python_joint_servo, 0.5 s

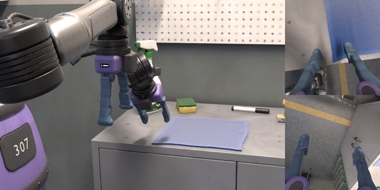R joints 101 5 -82 97 -78 97 -86, 373 50 221, 0 0 -100, 0 100 0, 100. L joints 61 80 -74 135 -126 110 148, 333 451 80, 6 56 -82, 99 7 12, 51. Torso joints 243. Camera 709 -754 485, -31 91 -26, 95 32 -3
right.servo_j([1.762, 0.084, -1.434, 1.693, -1.362, 1.696, -1.506])
right.gripper.move(0.100)
left.servo_j([1.058, 1.396, -1.289, 2.350, -2.202, 1.919, 2.581])
left.gripper.move(0.051)
torso.move(0.243)

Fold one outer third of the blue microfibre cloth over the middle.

right.servo_j([1.762, 0.084, -1.434, 1.692, -1.362, 1.696, -1.506])
left.servo_j([1.095, 1.392, -1.405, 2.332, -2.245, 1.862, 2.609])
left.gripper.move(0.036)
